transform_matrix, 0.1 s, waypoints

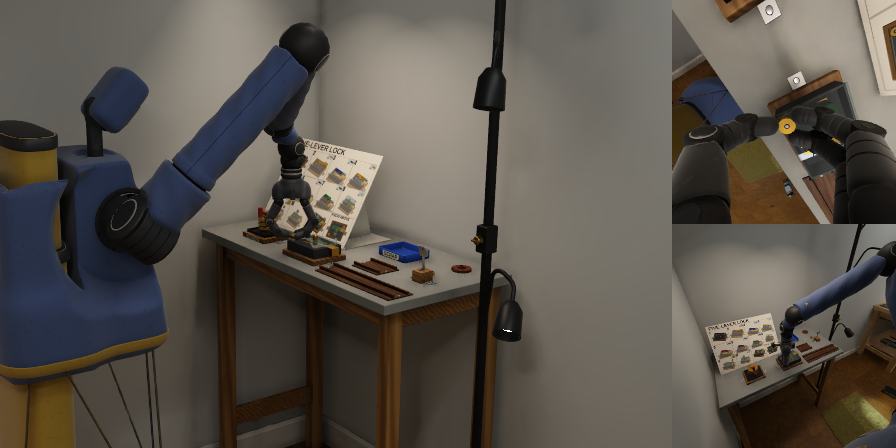R 637 12 912, 1 0 -100, 88 -47 1, 11, tips 0 -18 159, 15 17 160, -15 16 160. Base. Camera -837 -2288 1658, 56 79 -25, 82 -57 1
matrix: 0.474 0.880 0.014 0.637 0.880 -0.474 0.005 0.012 0.011 0.010 -1.000 0.912; gripper: 0.011; thumb: 0.000 -0.018 0.159; index: 0.015 0.017 0.160; middle: -0.015 0.016 0.160
base: 0.000 0.000 0.000

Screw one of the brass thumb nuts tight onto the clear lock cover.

matrix: 0.476 0.879 0.011 0.637 0.880 -0.476 0.003 0.012 0.008 0.009 -1.000 0.912; gripper: 0.000; thumb: 0.000 -0.015 0.156; index: 0.015 0.013 0.158; middle: -0.015 0.014 0.158
base: 0.000 0.000 -0.001
